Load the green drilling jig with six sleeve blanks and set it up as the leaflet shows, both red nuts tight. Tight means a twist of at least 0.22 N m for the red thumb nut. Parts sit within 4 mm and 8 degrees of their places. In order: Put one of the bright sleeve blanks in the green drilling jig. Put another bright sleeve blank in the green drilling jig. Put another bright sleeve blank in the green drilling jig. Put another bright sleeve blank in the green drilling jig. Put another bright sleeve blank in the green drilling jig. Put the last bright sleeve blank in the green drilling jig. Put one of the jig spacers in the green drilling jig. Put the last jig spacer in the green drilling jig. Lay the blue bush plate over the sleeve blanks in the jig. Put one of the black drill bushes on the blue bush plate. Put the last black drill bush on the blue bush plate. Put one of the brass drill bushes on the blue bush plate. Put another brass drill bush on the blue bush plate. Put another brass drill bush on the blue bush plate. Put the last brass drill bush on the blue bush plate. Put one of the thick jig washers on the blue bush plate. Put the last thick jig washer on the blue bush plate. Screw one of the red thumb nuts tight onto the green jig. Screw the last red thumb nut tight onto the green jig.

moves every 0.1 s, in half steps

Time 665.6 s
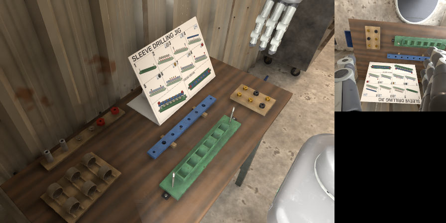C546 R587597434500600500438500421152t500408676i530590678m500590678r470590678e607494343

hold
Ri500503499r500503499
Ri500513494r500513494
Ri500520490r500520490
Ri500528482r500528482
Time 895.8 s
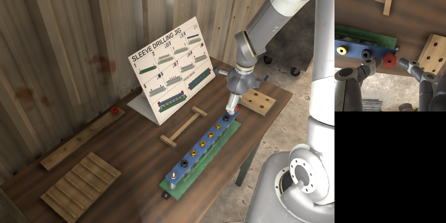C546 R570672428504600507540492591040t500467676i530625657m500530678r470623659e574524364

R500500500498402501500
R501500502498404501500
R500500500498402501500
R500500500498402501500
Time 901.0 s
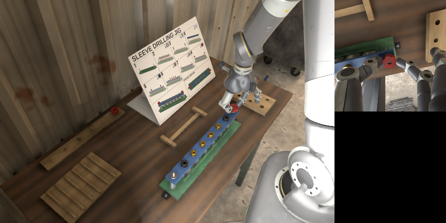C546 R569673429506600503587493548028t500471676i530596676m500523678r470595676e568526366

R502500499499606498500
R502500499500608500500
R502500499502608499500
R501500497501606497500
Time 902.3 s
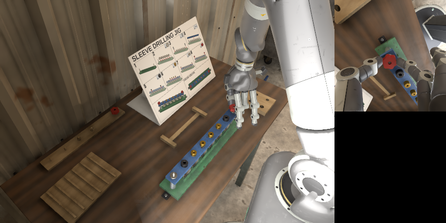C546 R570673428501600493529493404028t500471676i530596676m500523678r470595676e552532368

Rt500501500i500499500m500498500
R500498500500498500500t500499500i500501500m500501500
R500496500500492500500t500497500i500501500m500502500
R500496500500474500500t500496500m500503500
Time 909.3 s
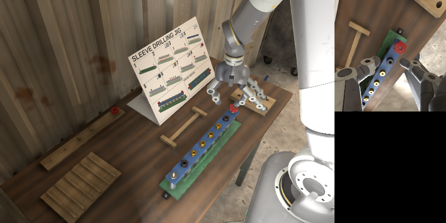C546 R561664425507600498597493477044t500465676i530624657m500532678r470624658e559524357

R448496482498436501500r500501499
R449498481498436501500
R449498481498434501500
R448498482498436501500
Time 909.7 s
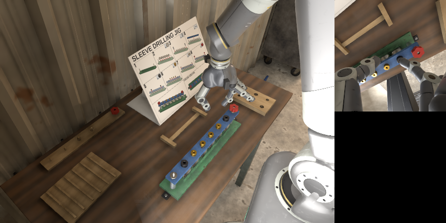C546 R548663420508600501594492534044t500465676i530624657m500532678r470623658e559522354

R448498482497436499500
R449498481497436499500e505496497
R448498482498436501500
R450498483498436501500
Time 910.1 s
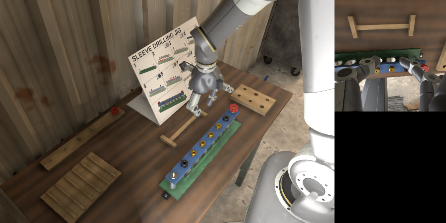C546 R536662416507600503565493575044t500465676i530624657m500532678r470623658e560522352

R449498481497436499500
R448498482499436498500
R448500482500436500500
R448500482498436501500
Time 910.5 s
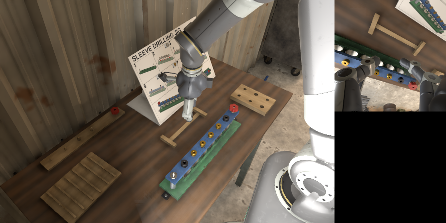C546 R524662412506600506520493598044t500465676i530624657m500532678r470623658e558522351

R450500483497436499500
R450500483499436498500
R449500484500436500500
R447498485500436500500
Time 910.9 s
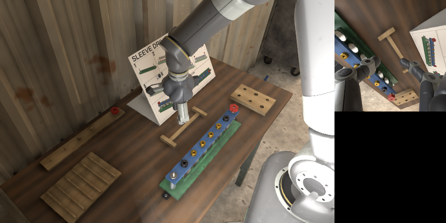C546 R513662408504600508469494595044t500465676i530624657m500532678r470623658e557522352

R444500489500436500500
R442504493500436500500
R440508501499436498500
R434512511499436498500
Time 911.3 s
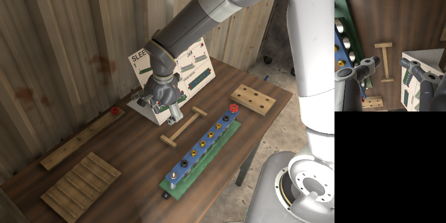C546 R500663407501600509427494568044t500465676i530624657m500532678r470623658e553525355

R429518522500436500500
R425522531500436500500
R422524537500436500500
R420526541501436502500
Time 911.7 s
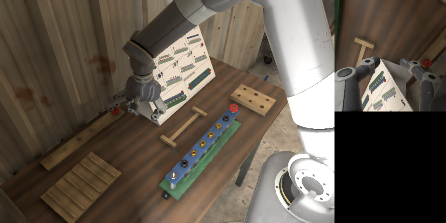C546 R483668413498600508403496523044t500465676i530624657m500532678r470623658e546533366

R420526546503436501500
R421526547503436501500
R425528550501436502500
R434528553501436502500
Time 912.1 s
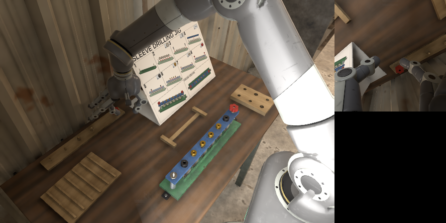C546 R465674423494600506404496473044t500465676i530624657m500532678r470623658e539547378

R443528560503436501500
R449532570503440501500
R458536570501452502500
R473538549502472503500
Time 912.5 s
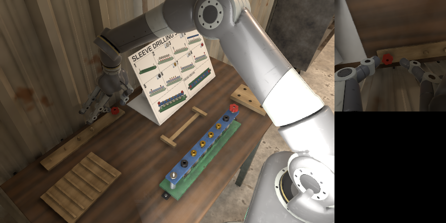C546 R453681437493600503425497434044t500465676i530624657m500532678r470623658e533566390

R487530524502488503500
R493514509
hold
hold
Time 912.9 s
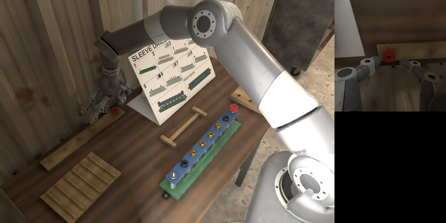C546 R451685440491600503429496430044t500465676i530624657m500532678r470623658e532571392

hold
hold
R500514500
R501528502
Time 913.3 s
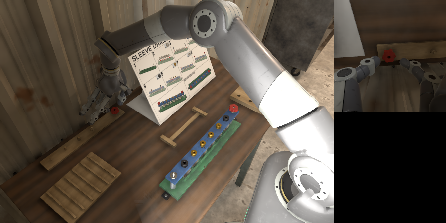C546 R451685441491600504429496430044t500465676i530624657m500532678r470623658e531571392

R500532500e498520508
R500526500502498499500e498518508
R500514500
R500502500500500500500
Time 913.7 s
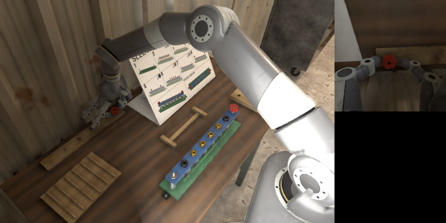C546 R451692441492600504429497429044t500465676i530624657m500532678r470623658e531575393

R500500500
hold
Rt500504500m500496500
Rt500505500
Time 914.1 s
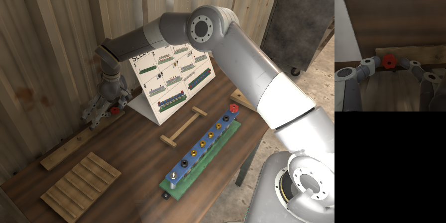C546 R451692441492600504429497430043t500466676i530624657m500532678r470623658e531575393

Rt500505500m500496500
Rt500505500m500496500
Rt500505500m500496500
Rt500499500m500496500
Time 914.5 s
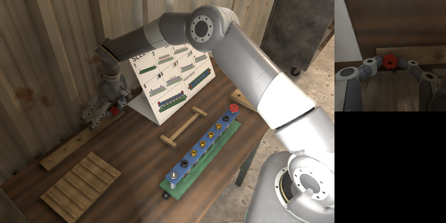C546 R451692441492600504429497430033t500471676i530624657m500527678r470623658e531575393

Rm500499500
Rt500504499i500499502m500494499r500500499
Rt500510497i500494505m500488496r500497503
Rt500514496i500493506m500483494r500493506
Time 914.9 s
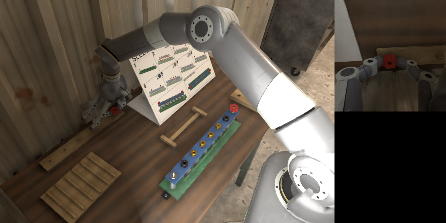C546 R451692441492600504429497430029t500471676i530621660m500524678r470620661e531575393

R502496499i500490508r500492506
R505480492500498500500i500493505m500484494r500491507
R510462482500492500500i500495503r500493505
R528454457500480500500i500498501r500493505
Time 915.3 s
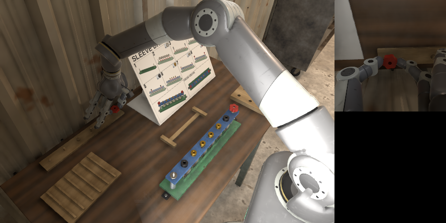C546 R453686438491600504433497426028t500472675i530606672m500524677r470611668e533571392

R546458433500470500500i500501499r500496503
R555464420500466500500r500496502
R557470417499464498500r500499500
R557472417497462499500
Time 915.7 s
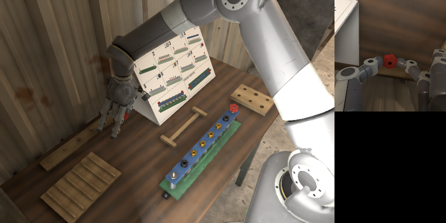C546 R464679422491600502451497413028t500472675i530603673m500524677r470604673e544553388

R557474417497462499500
R557476417499462498500
R556476415499462498500
R557476417497462499500
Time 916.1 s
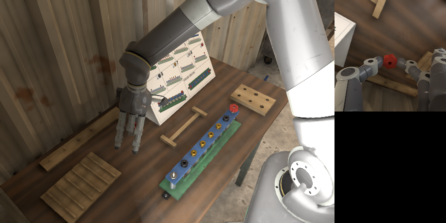C546 R478673402490600499483498402028t500472675i530603673m500524677r470602674e555540381

R558476418497464499500
R558476418499464498500
R555476416499462498500
R555478416497462499500
